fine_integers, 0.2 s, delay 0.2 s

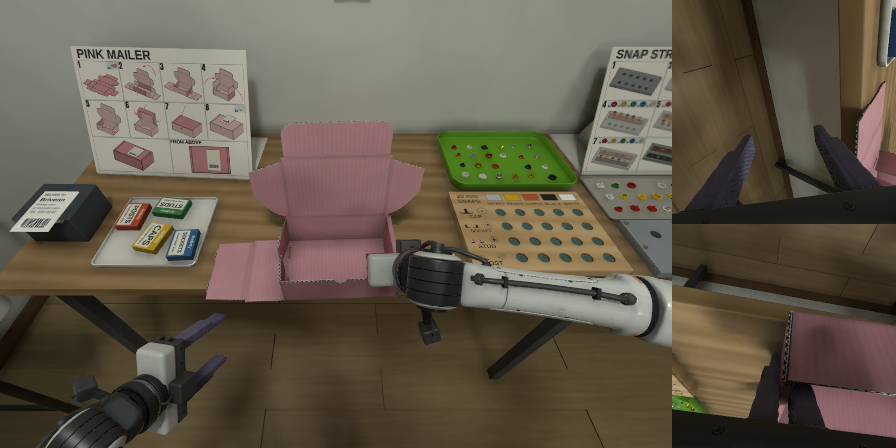R 511 -110 826, 64 2 -77, -4 100 0, 9. L 386 232 735, 73 -23 -65, 66 -2 75, 75. Base. Head 0 49. Camera 147 0 1351, 66 0 -75, 0 -100 0
51103,-11007,82593,-437,24467,178,914,38579,23221,73519,17570,15452,5677,7530,0,0,0,7,8514

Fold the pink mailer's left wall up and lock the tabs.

51084,-11016,82096,-425,24441,168,470,41358,23491,75709,17546,15543,5738,7530,7,2,0,2,8514
